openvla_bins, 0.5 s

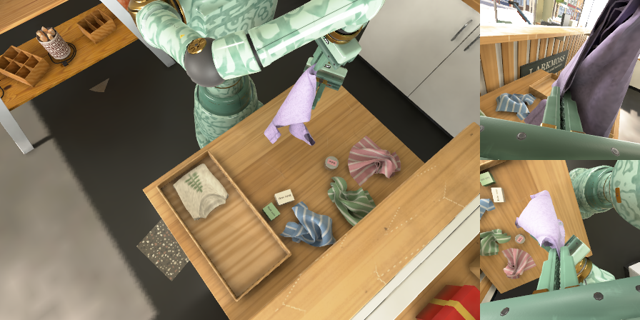R 186 -232 677, -8 20 98, -50 -85 14, 4. L 200 -157 787, -40 90 -14, -91 -38 16, 3. Base. Camera 1011, -1 -34 -94

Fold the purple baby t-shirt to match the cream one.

128 128 128 128 128 128 2 128 128 128 128 128 128 7 128 128 128
